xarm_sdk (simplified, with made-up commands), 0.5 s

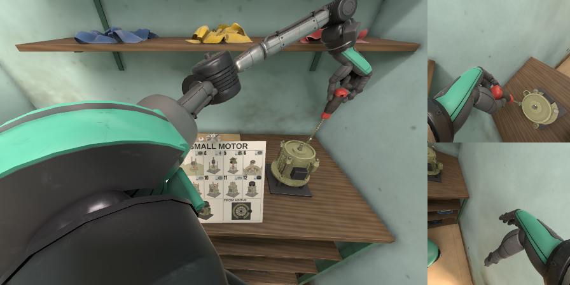R 261 -377 480, 0 0 -100, 99 14 0, 96, tips 15 -12 123, 21 106 124, 4 106 125, -13 107 122, -28 104 102. L 618 241 393, 0 7 -100, -65 76 5, 14, tips 14 -26 124, 15 -66 125, 7 -45 63, -10 -43 56, -22 -42 51. Base. Head 57 39. Camera 52 71 587, 42 65 -63, 84 -55 -1
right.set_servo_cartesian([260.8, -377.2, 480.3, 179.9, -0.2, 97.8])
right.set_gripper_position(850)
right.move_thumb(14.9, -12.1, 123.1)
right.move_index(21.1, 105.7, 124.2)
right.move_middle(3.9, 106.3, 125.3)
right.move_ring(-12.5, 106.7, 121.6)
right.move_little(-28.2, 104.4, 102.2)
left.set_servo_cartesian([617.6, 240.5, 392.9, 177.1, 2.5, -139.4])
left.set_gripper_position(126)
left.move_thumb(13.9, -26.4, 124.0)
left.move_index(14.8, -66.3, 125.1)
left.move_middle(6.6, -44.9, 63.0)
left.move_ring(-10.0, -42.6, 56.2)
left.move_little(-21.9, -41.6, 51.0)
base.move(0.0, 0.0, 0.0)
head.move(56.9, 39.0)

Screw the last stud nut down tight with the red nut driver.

right.set_servo_cartesian([259.0, -376.1, 481.0, 179.8, -0.1, 97.8])
left.set_servo_cartesian([614.1, 240.4, 393.0, 187.3, -0.1, -79.9])
left.set_gripper_position(0)
left.move_thumb(19.9, -63.4, 108.0)
left.move_index(22.3, -29.2, 107.2)
left.move_middle(6.5, -45.2, 63.4)
left.move_ring(-10.1, -42.7, 56.0)
left.move_little(-21.5, -41.7, 50.9)
base.move(-0.1, 0.0, 0.0)
head.move(56.8, 39.0)
